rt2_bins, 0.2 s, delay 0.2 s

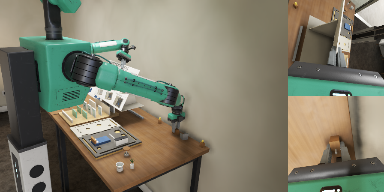R 728 -216 28, 1 -1 -100, 98 -20 1, 23. L 662 259 369, -47 -52 -71, -86 11 50, 3. Base. Camera -410 -1091 757, 65 68 -33, 73 -68 3

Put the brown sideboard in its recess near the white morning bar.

0 128 128 128 128 128 128 255 128 128 128 128 128 128 253 128 128 128
